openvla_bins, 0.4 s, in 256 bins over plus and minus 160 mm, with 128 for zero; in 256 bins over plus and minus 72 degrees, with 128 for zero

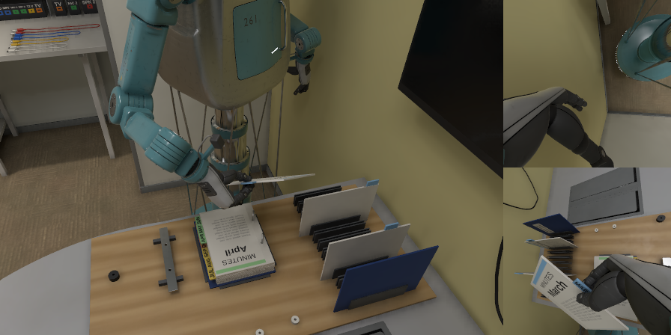R -10 37 878, 62 -16 77, 17 98 7, 0, tips 15 38 124, 21 52 126, 4 52 125. L 138 -332 1455, -54 4 84, -64 -67 -38, 96, tips 15 12 123, 21 -106 124, 4 -106 125. Base. Camera 1592, 2 -75 -66

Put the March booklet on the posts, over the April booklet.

89 163 141 164 152 142 0 128 128 128 128 128 128 128 128 128 128 128 128 128 128 128 255 128 128 128 128 128 128 128 128 128 128 128 128
